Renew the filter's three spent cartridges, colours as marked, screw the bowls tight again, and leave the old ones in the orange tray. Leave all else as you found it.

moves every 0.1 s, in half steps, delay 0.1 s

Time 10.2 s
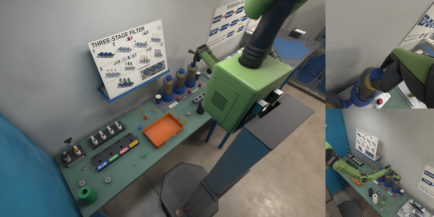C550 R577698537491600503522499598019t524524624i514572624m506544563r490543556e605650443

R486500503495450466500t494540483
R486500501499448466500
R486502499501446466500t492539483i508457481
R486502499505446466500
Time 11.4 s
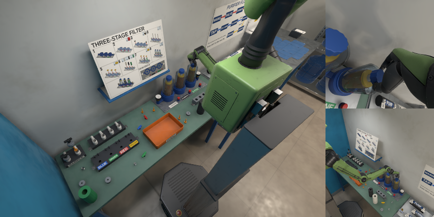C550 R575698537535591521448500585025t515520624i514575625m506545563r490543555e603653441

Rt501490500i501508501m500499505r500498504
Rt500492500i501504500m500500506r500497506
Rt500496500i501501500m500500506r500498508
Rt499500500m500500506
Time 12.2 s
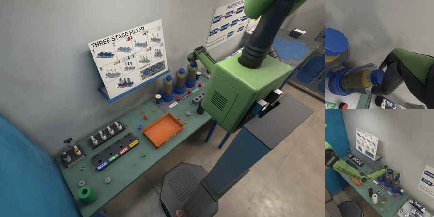C550 R575698537534592520449500586034t515513624i515580625m506544574r490540565e603652441

R504498504488542527500
R506498504487554535500
R506498504489558537500
R506498504495560538500
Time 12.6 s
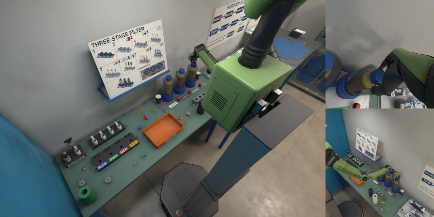C550 R575698537517599503482500598034t515513624i515580625m506544574r490540566e602649444

R506498498499556536500
R505500484500536522500
R502502472
R488502469500498500500
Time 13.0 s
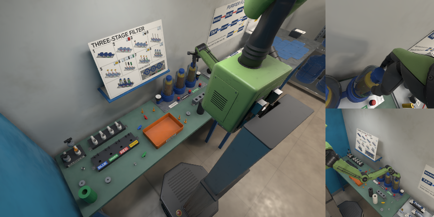C550 R576698535500600500509500600036t515513624i515584625m506544574r490540566e604651442

R474502470500490500500
R471500466500490500500i501490500
R479500457i502485501
R497500456498498498500i501480501
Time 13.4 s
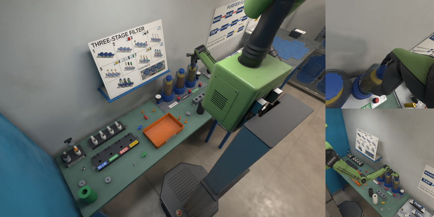C550 R571698530499600501504499600041t515513624i517594625m506544574r490540566e605655438

R517500461498504498500i499477500
R536502475498510498500i499480499
R548502496498514498500i498489499
R543504517498514500500i498499500
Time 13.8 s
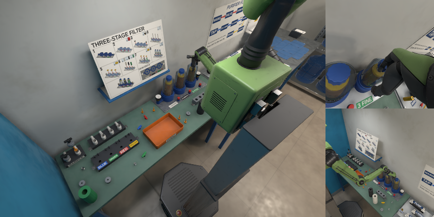C550 R575697524500600501509499600028t515513624i517568624m506544574r490540566e609657435

R532506532498512500500i497504500
R513506537i497510501
R499504540i497515502
R483504535500494500500i498519502
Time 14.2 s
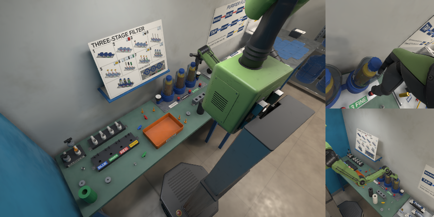C550 R581697530500600500515500599026t515513624i515565624m506544574r490540566e609654439

R466502529500488500500i498520501
R451504510500486500500i499514500
R449500488500486500500i501506500
R462498469500488498500i502498500
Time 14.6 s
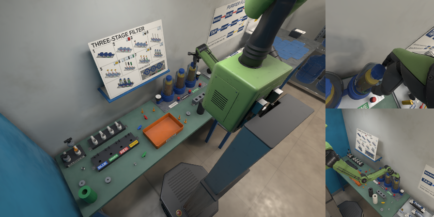C550 R573698533499600500507500600040t515513624i512592624m506544574r490540566e605653441

R479498459500490498500i503492501
R499498460500498500500i502486501
R515500465500504500500i500482501
R534500477498510498500i499481501
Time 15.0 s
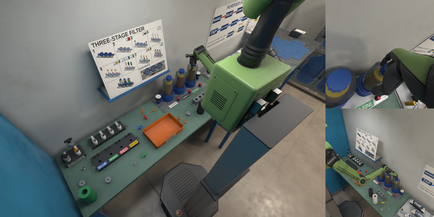C550 R570697526499600501504499600039t515513624i519590625m506544574r490540566e606657436

R547500490498514498500i496483500
R555504510498516498500i495491499
R548506529498514498500i496501499
R527506540i497508500
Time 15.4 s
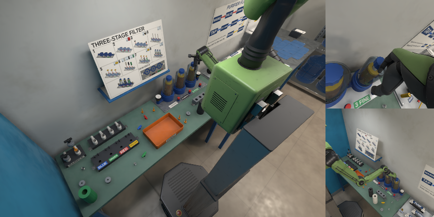C550 R579696526500600501513499599027t515513624i516566624m506544574r490540566e610656437

R503506542i497512501
R494504529500500500500i498513501
R491500513i499512501
Ri500508501
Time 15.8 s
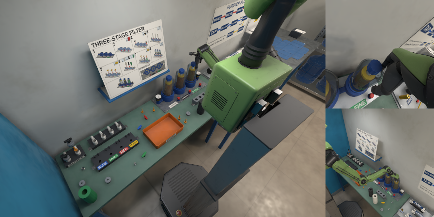C550 R580697532500600500515500599033t515513624i513579625m506544574r490540566e609653440

R498498500500498500500i501505501
R498500500
R496500502i502501500
R486500507500496500500i502499500
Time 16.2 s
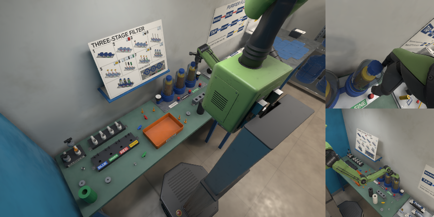C550 R580697532500600500514500599036t515513624i514584626m506544574r490540566e608653440

R473498510500490500500i502498500
R462498501500488500500i502497500
R455498487500486500500i503494500
R462498471500488500500i503490500
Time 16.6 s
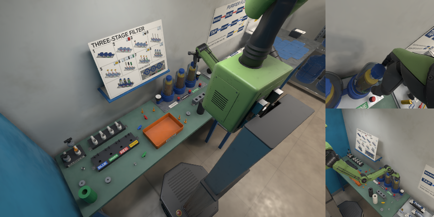C550 R574697533500600500507500600040t515513624i514592625m506544574r490540566e605652441

R475498458500492500500i503485500
R496498452500498500500i501482500
R517500461500504500500i500481500
R537500479498510500500i499486499
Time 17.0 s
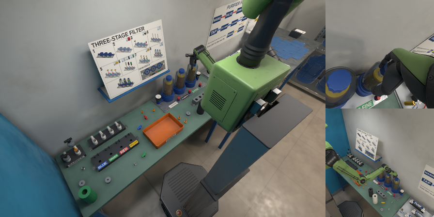C550 R571696525500600501504499600032t515513624i519577625m506544574r490540566e607657436

R546500495498514500500i498494499
R537504489498512498500i498501500
R525506484498508498500i497506501
R526504502498510500500i496507501
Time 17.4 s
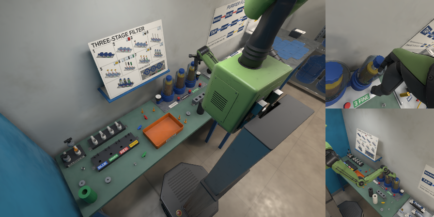C550 R578696523500600500512500599030t515513624i517572625m506544574r490540566e612658434

R535498534500514500500i498507501
R524498558i500506500
R501500568500500500500
R470500556500490500500
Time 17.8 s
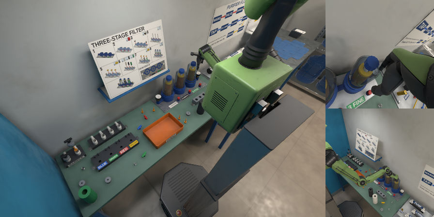C550 R582696533500600500517500598033t515513624i515579625m506544574r490540566e609652441

R454498535500486502500t500502500i500499500
R469498512505508514500t500507500i500494500m500500499r500500499
R492498501508536529500t500502500i500499500m500500501r500499500
R508500495511546535500m500500501r500499500
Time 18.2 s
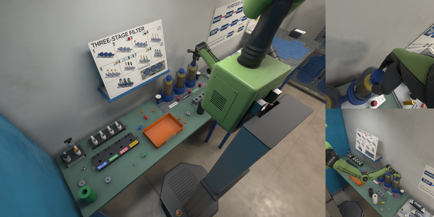C550 R576696537490599503524500597028t515517624i515576625m506544574r490540566e605650444

R508500495513544537500r500500501
R506504496515536535500
R504504496517530535500m500500499
R504502494518524533500
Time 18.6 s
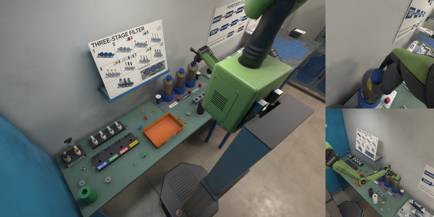C550 R576696537467593519549500587030t515516624i515578625m506544575r490540567e610655438

R506502494518518531500t500504500i500496500r500500499
R506502496511510519500t500511500i500488500
R502502498505504508500t500504500i500496500
Rt501508499i501492499m500500498r500500498
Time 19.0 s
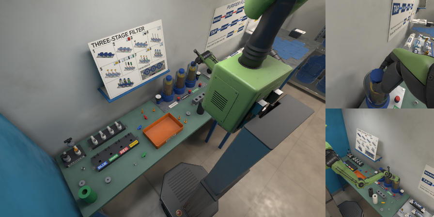C550 R577696537456585530557500582023t515521624i515574626m506543574r490540566e615657434

Rt502514497i502486497m500500497r500500497
Rt502515497i502485497m500500497r500500497
R498498500500498498500t502516497i502483496m500500497r500500497
R496498502491492485500t501516497i501482496m500500497r500500497
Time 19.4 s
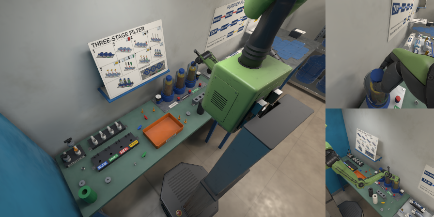C550 R577696537457585530556500583021t515522624i516573625m506544570r490540562e615657434

R494496504482484471500m500500497r500500497
R492496507479474463500i502483496m500500497r500501497
R492496507479466461500
R492496505483458459500m500500497r500501497
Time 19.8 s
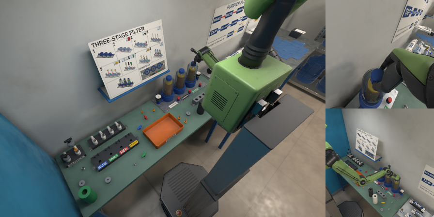C550 R576696537475596512542500591021t515522624i515573625m506544567r490541559e608653441

R490498505487450459500
R490500503491442457500
R492500501495438454500m500501498r500501499
R494500498499434456500
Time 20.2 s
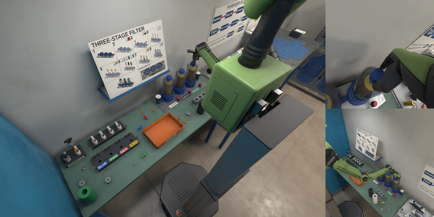C550 R575696538504600501503499600021t516522624i515573625m506544564r490542556e603649445

R496502496505432456500
R494502494511432457500
R495502492515434459500
R495504492521438460500
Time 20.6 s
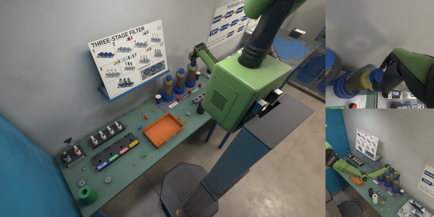C550 R575696537531594516456500590022t516522624i515573625m506545563r490542556e603652442

R497504492523446464500t499513497i501487497r500501500
R498502494514466477500t500504499i501496499r500501500
Rt500499500i500501500r500499500
R500500502502498498500t500498500i500502500r500499500
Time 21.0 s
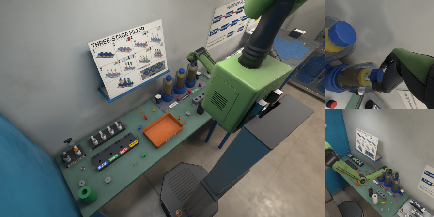C550 R575696537540585535434500575023t516521624i515574625m506545563r490543556e605655438

Rt500497500i500503500
R500500500t500496500i500504500
Ri500502500m500500501
Rt500497500m500499505r500499505
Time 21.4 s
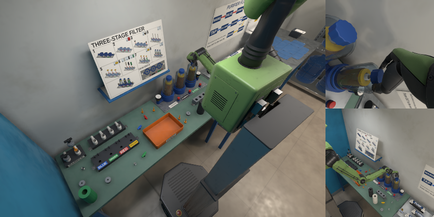C550 R575696537540585535434500575029t516517624i515578625m506545563r490542556e605655438

Rm500500506r500498506
Rm500500506r500498506
R500500500498502502500m500500506r500499505
R500498502495514508500i500501500m500499505r500500504
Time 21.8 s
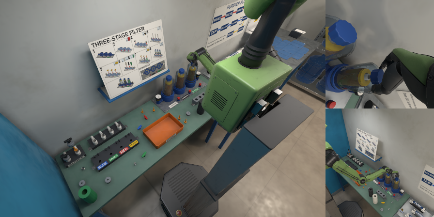C550 R575696537540585535434500575030t516516624i515578625m506544571r490540563e605655438

R500498504489526517500
R502498506486532521500
R502500504486534521500
R502500504488536523500
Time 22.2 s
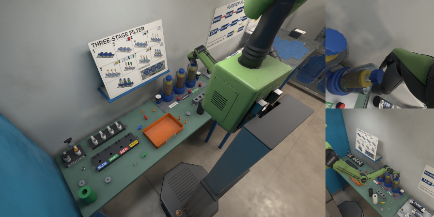C550 R575696537533592519452500588030t516516624i515578625m506543574r490540566e603652441

R504498504490536523500
R504498502492538523500
R504498502492538525500
R504498502496538524500
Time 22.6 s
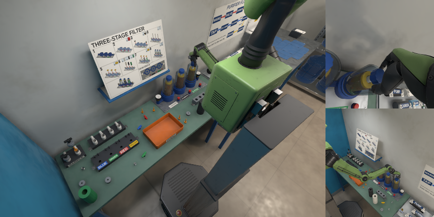C550 R575696537520598505477500597030t516516624i515578625m506543574r490540566e602649444

R504498502498538524500
R506500502498540526500
R506500502498538524500t500504500i500496500
R504500500499524514500t500511500i500488500
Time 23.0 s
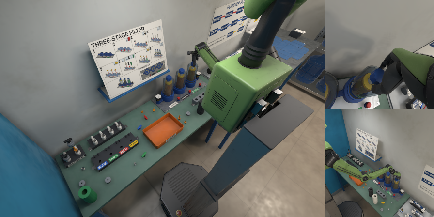C550 R576696538502600500506500600029t516516624i515578625m506543574r490540566e603649445

Rt499504500i500496500
Rt500509499i501492499m500500498r500500498
Rt501514497i502486497m500500497r500500497
Rt501515497i502485497m500500497
R500498500t501517496i502482496m500500497r500500497
